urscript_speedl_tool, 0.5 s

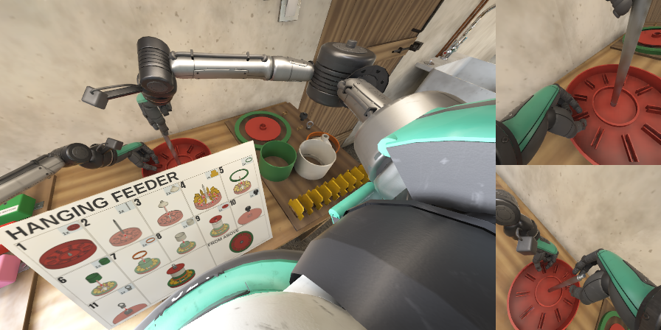R -235 319 366, -1 100 2, -69 -2 73, 22, tips 15 29 124, 24 66 125, 6 67 125, -10 41 61, -22 40 55. L -323 489 364, 42 91 0, 4 -2 -100, 5, tips 15 -32 124, 16 -60 125, 6 -44 74, -10 -40 66, -22 -39 60. Base. Head -31 50. Camera 517, 2 80 60, 100 -3 0

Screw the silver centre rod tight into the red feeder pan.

speedl(in_tool([-0.006, 0.002, 0.000, 0.00, 0.05, -1.78]), a=5) # right
rq_move(197) # right
set_thumb([0.000, 0.000, 0.000]) # right
set_index([0.000, 0.000, 0.000]) # right
set_middle([0.000, 0.000, 0.000]) # right
set_ring([0.000, 0.000, 0.003]) # right
set_little([-0.001, -0.001, 0.005]) # right
speedl(in_tool([0.000, 0.000, 0.000, 0.00, 0.00, 0.00]), a=5) # left
rq_move(241) # left
set_thumb([0.000, 0.000, 0.000]) # left
set_index([0.001, -0.002, -0.001]) # left
set_middle([0.000, 0.000, 0.000]) # left
set_ring([0.000, 0.000, 0.000]) # left
set_little([0.000, 0.000, 0.000]) # left
set_base([0.000, 0.000, 0.000])
set_head([0.00, 0.00])
